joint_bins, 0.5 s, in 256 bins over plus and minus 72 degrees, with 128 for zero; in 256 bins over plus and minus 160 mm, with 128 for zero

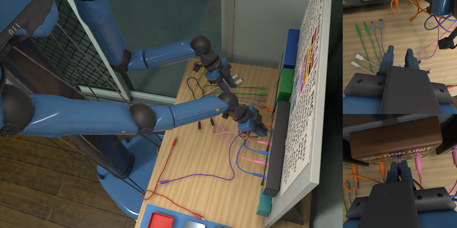R joints -38 37 36 -34 -47 55, 646 116 102, 63 -2 -78, 1 -100 3, 11. L joints 14 -8 113 19 -77 -34, 492 248 164, 53 -19 -83, -34 -94 0, 28. Torso joints 801. Base. Camera 599 -380 1156, -27 41 -87, 95 28 -16

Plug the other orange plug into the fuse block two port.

129 134 117 127 132 130 1 128 128 127 128 128 128 75 128 128 128 128
